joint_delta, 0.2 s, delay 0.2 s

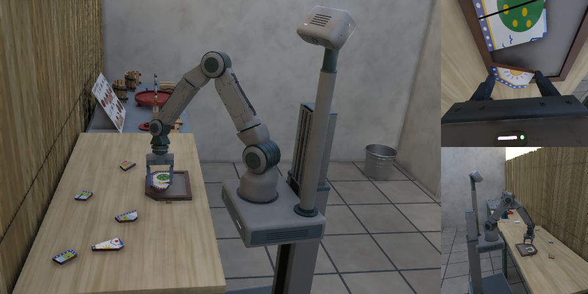R joints 52 32 19 119 10 40 -127, 417 -189 53, 3 31 -95, -99 10 0, 78. Torso joints 528. Base. Camera 607 1358 895, -25 -88 -40, -97 25 6

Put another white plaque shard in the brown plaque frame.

R499514498501498485498487 B500500500
